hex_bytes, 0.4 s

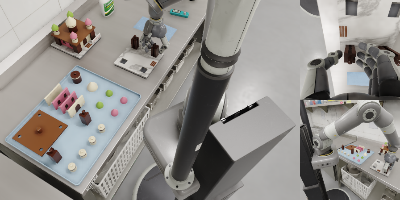R 38 961 987, 0 100 0, -87 0 50, 44, tips 0 -35 176, 30 33 178, 0 33 178, -30 33 178. Base. Camera 1031, 1 83 56, 100 -1 0

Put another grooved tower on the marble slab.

9FE8405A9800800800B2E800800800800800800800800800800800800800800800
